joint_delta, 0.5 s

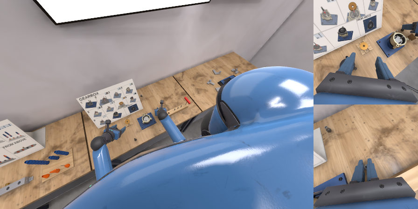R joints -1 -14 97 -18 -45 -153, 481 -260 33, 63 -21 -75, -32 -95 0, 13. L joints -6 -18 120 23 -69 144, 430 94 136, 49 -42 -77, -65 -76 0, 60. Torso joints 831. Base. Camera 90 -31 881, 45 -24 -86, -47 -88 0

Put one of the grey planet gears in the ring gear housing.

R487491550503458497488 B500500500
